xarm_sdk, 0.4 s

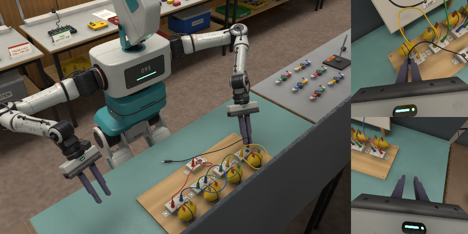R 452 -417 153, 55 11 -83, 20 -98 0, 30. L 553 225 84, 52 -24 -82, -42 -91 0, 10. Base. Camera 1144 -640 1035, -61 49 -63, 64 77 -2
right.set_servo_cartesian([452.4, -416.9, 153.0, 179.9, -34.2, 11.5])
right.set_gripper_position(196)
left.set_servo_cartesian([553.1, 225.4, 83.9, 179.9, -35.0, -25.0])
left.set_gripper_position(67)
base.move(0.0, 0.0, 0.0)

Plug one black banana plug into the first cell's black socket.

right.set_servo_cartesian([452.3, -417.0, 152.9, 179.9, -34.2, 11.5])
left.set_servo_cartesian([552.9, 225.4, 77.8, 179.9, -36.1, -25.0])
left.set_gripper_position(1)
base.move(0.1, 0.0, 0.0)
